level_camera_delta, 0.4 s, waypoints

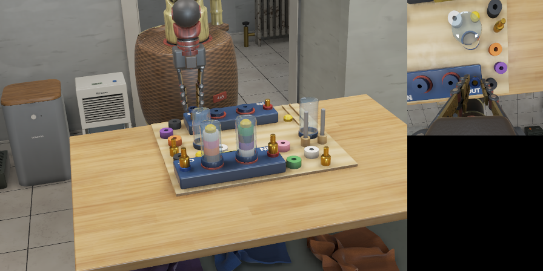R -71 676 1617, 0 100 -1, -99 0 -15, 28. Base. Camera 769, -2 44 90, 100 6 0

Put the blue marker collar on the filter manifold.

R500502500500515500498 B500500500
